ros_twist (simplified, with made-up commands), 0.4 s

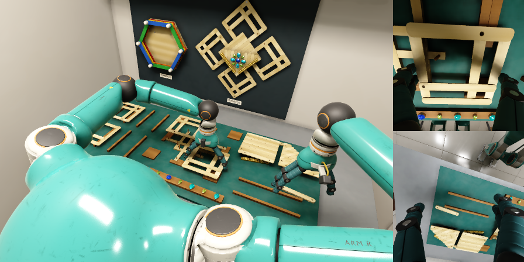R 389 -343 987, 1 2 -100, -40 92 1, 126, tips 0 -75 146, 12 74 147, -12 74 147. L 491 5 836, -1 -2 -100, 6 -100 2, 126, tips 0 83 141, 12 -81 142, -12 -82 142. Base. Camera -138 -288 1507, 70 38 -60, 49 -87 2

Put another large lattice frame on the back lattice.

right_twist: {linear: {x: 0.000, y: 0.000, z: 0.000}, angular: {x: 0.00, y: 0.00, z: 0.00}}
right_gripper: {position: 0.126}
right_thumb: {thumb_x: 0.000, thumb_y: 0.000, thumb_z: 0.000}
right_index: {index_x: 0.000, index_y: 0.000, index_z: 0.000}
right_middle: {middle_x: 0.000, middle_y: 0.000, middle_z: 0.000}
left_twist: {linear: {x: 0.000, y: 0.001, z: -0.019}, angular: {x: 0.00, y: 0.00, z: 0.00}}
left_gripper: {position: 0.126}
left_thumb: {thumb_x: 0.000, thumb_y: 0.000, thumb_z: 0.000}
left_index: {index_x: 0.000, index_y: 0.000, index_z: 0.000}
left_middle: {middle_x: 0.000, middle_y: 0.000, middle_z: 0.000}
cmd_vel: {linear: {x: 0.000, y: 0.000}, angular: {z: 0.000}}
